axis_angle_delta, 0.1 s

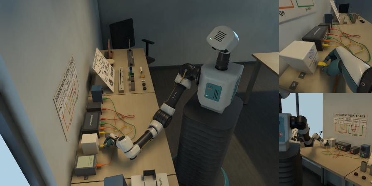R 540 -476 35, 38 -53 -76, -80 -60 2, 3, tips 15 35 124, 15 60 125, 7 45 63, -10 43 56, -22 42 51. Base. Camera 1117 217 1048, -66 -48 -58, -57 82 -1

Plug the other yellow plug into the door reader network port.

position: 0.1 -0.2 0.0; gripper: 0.0; thumb: 0.1 0.7 -0.2; index: 0.1 -0.8 -0.2; middle: 0.0 0.0 0.0; ring: 0.0 0.0 0.0; little: 0.0 0.0 0.0
base: 0.0 0.0 0.0
